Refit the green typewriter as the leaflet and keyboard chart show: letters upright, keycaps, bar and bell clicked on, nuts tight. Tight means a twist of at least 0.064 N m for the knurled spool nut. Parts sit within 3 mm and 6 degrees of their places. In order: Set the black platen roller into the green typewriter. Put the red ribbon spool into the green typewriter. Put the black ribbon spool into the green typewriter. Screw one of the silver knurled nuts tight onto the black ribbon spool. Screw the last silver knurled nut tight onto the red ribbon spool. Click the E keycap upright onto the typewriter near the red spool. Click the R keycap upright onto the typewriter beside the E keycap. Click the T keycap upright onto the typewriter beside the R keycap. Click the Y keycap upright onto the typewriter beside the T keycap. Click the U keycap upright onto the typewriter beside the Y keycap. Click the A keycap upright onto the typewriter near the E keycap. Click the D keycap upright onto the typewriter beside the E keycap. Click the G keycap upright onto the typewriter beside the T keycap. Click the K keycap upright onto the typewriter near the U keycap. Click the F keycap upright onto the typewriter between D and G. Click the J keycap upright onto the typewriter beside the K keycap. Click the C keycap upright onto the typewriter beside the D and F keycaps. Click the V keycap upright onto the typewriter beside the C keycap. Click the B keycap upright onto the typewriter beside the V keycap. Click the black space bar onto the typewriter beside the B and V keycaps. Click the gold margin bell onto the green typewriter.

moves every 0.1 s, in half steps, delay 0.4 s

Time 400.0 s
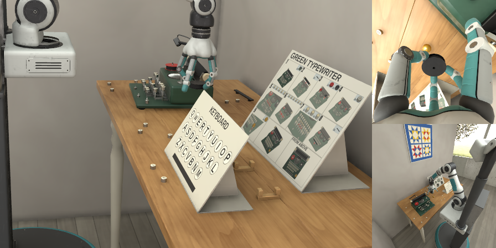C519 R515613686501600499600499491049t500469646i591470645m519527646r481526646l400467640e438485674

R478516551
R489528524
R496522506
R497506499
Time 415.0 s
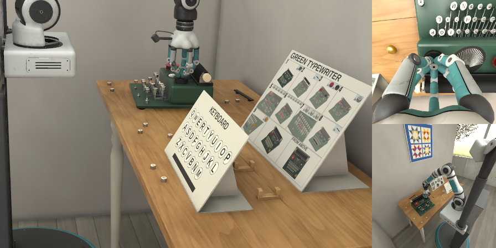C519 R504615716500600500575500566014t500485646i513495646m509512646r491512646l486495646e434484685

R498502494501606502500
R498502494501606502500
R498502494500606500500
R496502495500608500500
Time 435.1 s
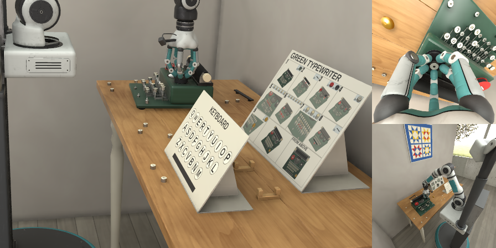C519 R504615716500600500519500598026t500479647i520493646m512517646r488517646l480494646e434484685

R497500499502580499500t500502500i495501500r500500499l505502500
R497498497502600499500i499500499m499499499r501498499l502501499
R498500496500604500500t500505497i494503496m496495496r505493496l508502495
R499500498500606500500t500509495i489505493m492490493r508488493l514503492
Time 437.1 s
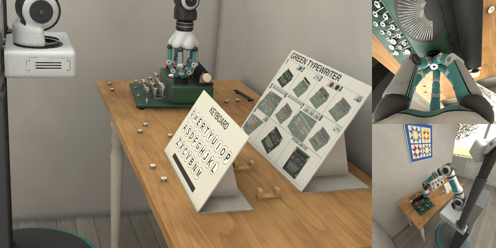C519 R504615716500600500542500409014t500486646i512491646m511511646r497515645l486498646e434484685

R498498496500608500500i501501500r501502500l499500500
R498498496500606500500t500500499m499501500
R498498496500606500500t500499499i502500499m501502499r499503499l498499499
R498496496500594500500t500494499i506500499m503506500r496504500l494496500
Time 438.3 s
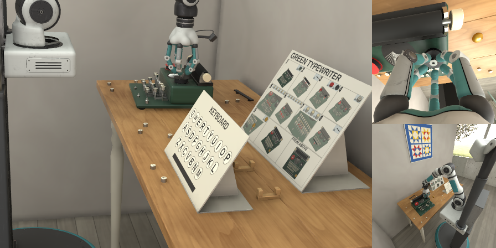C519 R504611716500600500423500436029t500476647i522492646m514518646r488519646l477493647e432483684

R518482490500490500500t500498500i502500500m501502500r498502500l498499500
R539466484500476500500t500494500i506499500m503505500r496505500l495498500
R560472479502448499500t500491500i509498500m505508500r494507500l492497500
R574486475502422499500t500491500i509497500m505508500r494508500l491497500
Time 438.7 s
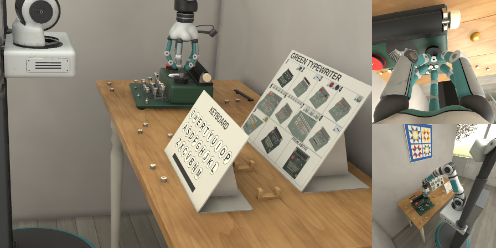C519 R503608716500600500423500436030t500477647i522492646m514518647r487519646l478493647e430482683

R578496474500410500500m504506500
R575502473499406498500
R572504474499406498500
R570506475499406498500
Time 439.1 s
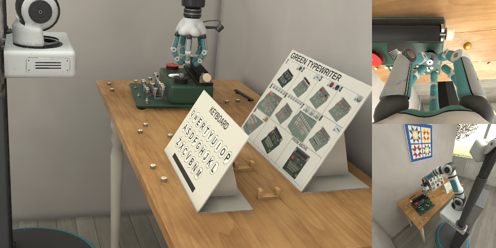C519 R511604713500600500438500422040t500472647i526492646m516522647r484522646l474492647e433483682

R570508477502406499500
R572512474502404499500
R572514474499402498500
R572518474499402498500
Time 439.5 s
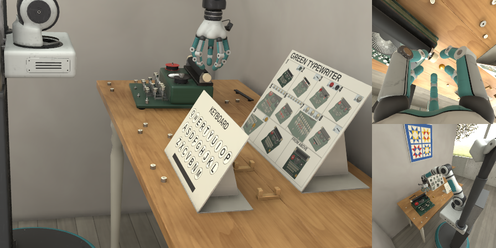C519 R528604708500600500502500400053t500466647i532489646m520528647r480528646l468490647e444490682

R570522477500402500500
R568528476500402500500
R564534477501402497500
R560544479501400497500
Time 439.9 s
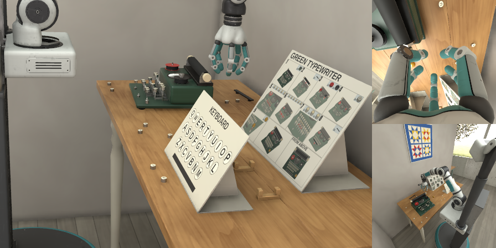C519 R544607703500600500567500426053t500466647i532489646m520528647r480528646l467489647e455499681

R555554481499398498500
R548564484499402498500
R536574487502408499500
R524574490502428499500
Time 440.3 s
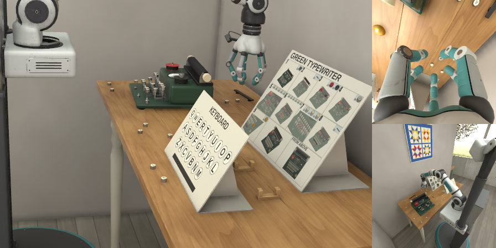C519 R559613698499600500600501490053t500466647i532489646m520528647r480528646l467489647e466512680

R513564495499460498500
R504540498499484498500
R497516499
hold
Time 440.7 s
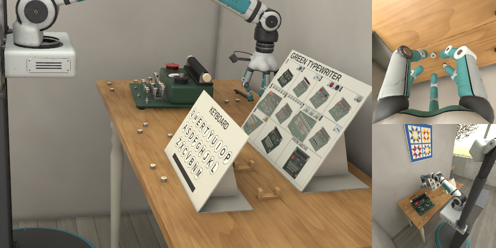C519 R570627695499600500581501559053t500466647i532489646m520528647r480528646l467489647e475529680

R499498498
hold
hold
hold
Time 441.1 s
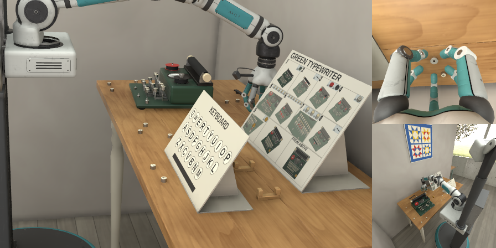C519 R572637694499600500568501573053t500466647i532489646m520528647r480528646l467489647e478537680

R497496499
R498496501
hold
hold
hold
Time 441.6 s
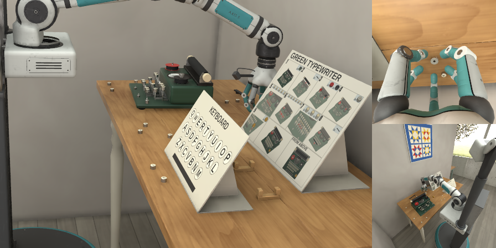C519 R572637694500600500568500573053t500466647i532489646m520528647r480528646l467489647e478537680

R497512497t500503500i499500500m499498500r501499500l502501500
R497526497t500506500i496502500m497496500r503496500l505502500
R497524497t500509500i492503500m495493500r505493500l508503500
R497512499t500510500i490503500m494491500r506492500l510503500
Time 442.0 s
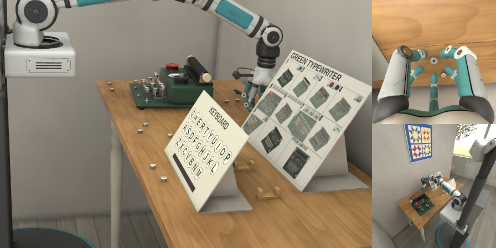C519 R572637695500600500568500573053t500466647i532489646m520528647r480528646l467489647e478537680

Rt500511500i489503500m493490500r507491500l511503500
Rt500511500i489504500m493490500r507490500l511503500
Rt500506500i488504500m493491500r507490500l511504500
Rt500506500i495502500m496495500r503495500l506502500
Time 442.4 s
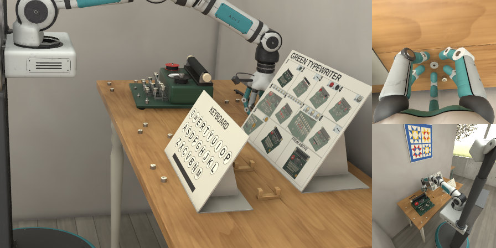C519 R572641694500600500568500573041t500473647i528491647m517523647r483524647l473491647e478539680

Rt500504499i495502499m498498499r503495499l505502499
Rt500504498i495502497m496495497r503496497l505502497
Rt500507495i489504493m493490493r507491493l511503493
Rt500510494i485504491m491487491r509488491l514504491
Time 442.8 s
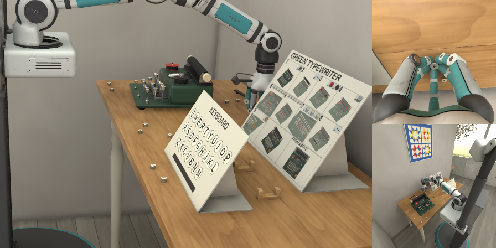C519 R571641694500600500568500573017t500484647i516495648m510513648r490514647l484495648e478539680

R497496499t500511494i485505491m490486490r510488491l515505491
R495476504500498500500i485505491
R489452515500492500500l515504491
R474436541499474498500
R458432565500452500500
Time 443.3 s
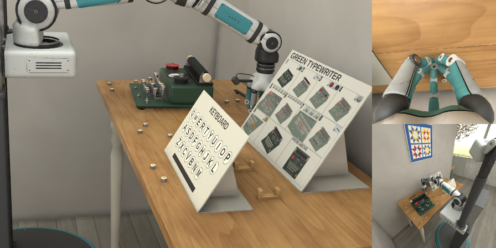C519 R571641694500600500568500573014t500486647i515495647m509513647r491512647l486496647e478539680

R449436585500428500500
R446444592500412500500
R440450595500406500500
R438452594501406502500
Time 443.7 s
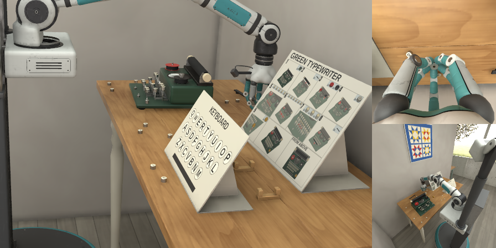C519 R569633699500600500561500579014t500486646i514495647m509512647r491512646l486496646e476532682

R432454590501406502500
R425454584500406500500
R418454578500404500500
R413452572501404502500i485506491l515503491
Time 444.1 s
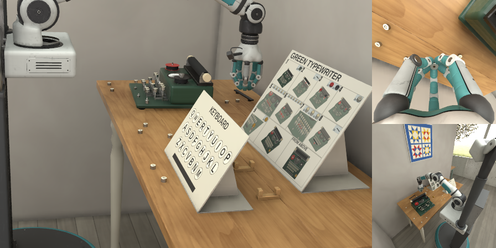C519 R557621718501600500505500600014t500486646i514495647m509512647r491512646l486496646e467518690

R407454563501406502500
R402454555500406500500
R397456548500404500500
R394460543501404502500
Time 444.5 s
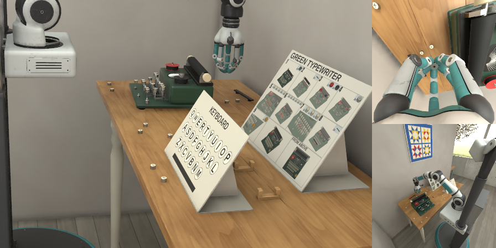C519 R542612737501600500438501578014t500486646i514495647m509512647r491512646l486496646e457507697

R392474542501408502500
R395494540501414502500
R416526531499436503500i485506491r511489492l515502492
R441552520500460500500
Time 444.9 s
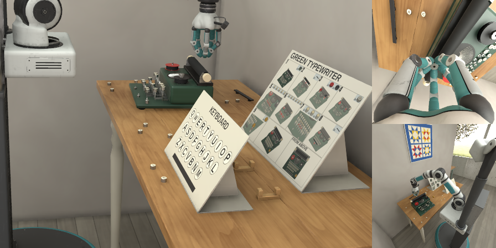C519 R521602750501600500402501518014t500486646i514495647m509512647r491512646l486496646e443495700

R469558509500480500500
R487546501501492502500
R497524499
R499506498
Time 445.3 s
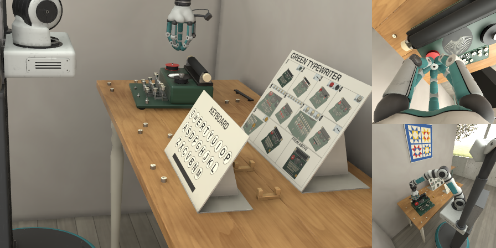C519 R499602759500600500409500459014t500486646i514495647m509512647r491512646l486496646e432489701

hold
hold
R499500498
R499504498
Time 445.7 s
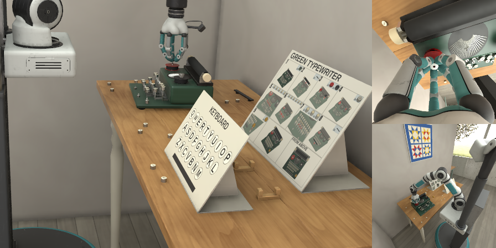C519 R495612761500600500414500450014t500486646i515495647m509512647r491512647l486495647e433491704

R496506500
R493506499
R495506498
R498506496
hold
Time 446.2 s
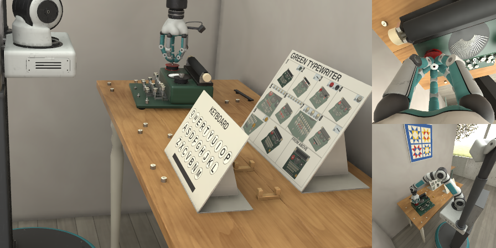C519 R495613761500600500413500450014t500486646i515495647m509512647r491512647l486495647e434491704

Rr512490492l515504492
hold
hold
R497498497500544500500
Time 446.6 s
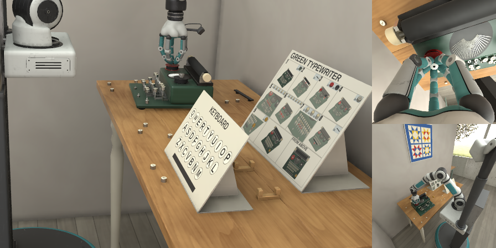C519 R495614761500600500413500450014t500486647i515495647m509512647r491512646l486495647e434492704

R497500497500588500500
R497500497500606500500
R497500497500608500500
R497500497500608500500t500511494i485507491l515502491
R497500497500608500500
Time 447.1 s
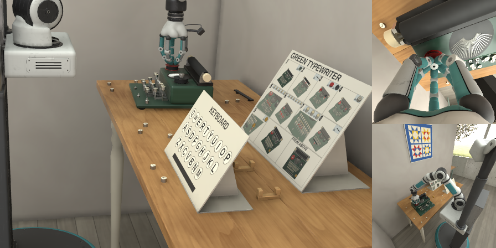C519 R495615761500600500408500461014t500486647i515495647m509512647r492512647l486496647e434492704

R497500497500608500500
R497500497501608502500
R497500497501608502500
R497500497500608500500
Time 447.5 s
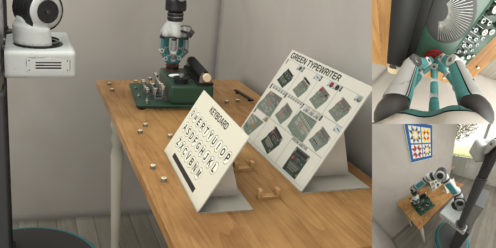C519 R495615761500600500408500538013t500486647i515495647m509512647r492512647l486496647e434492704

R497500499500608500500
R497500499500608500500
R497500499501608502500
R497500499501606502500m489488491r510489492
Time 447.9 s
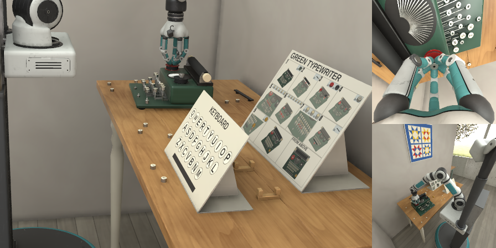C519 R495615761500600500463500593014t500486647i515495647m509512647r492512647l486496647e434492704

R497500499500606500500
R497500499500608500500
R497500499500608500500
R499500498500608500500
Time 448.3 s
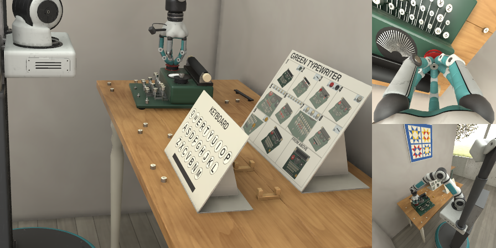C519 R495615761500600500541500591013t500486647i515495647m509512647r492512647l486495647e434492705

R499500498502608499500
R499500498502608499500
R499500498500608500500
R499502498500608500500
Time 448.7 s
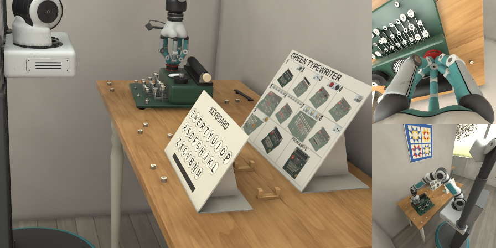C519 R495615761500600500594500535014t500486647i515496647m509512647r491512647l486495647e434492705

R499502498500608500500
R498500496500608500500m490487491r512489491l515502492
R498500496500608500500
R498502496502608499500
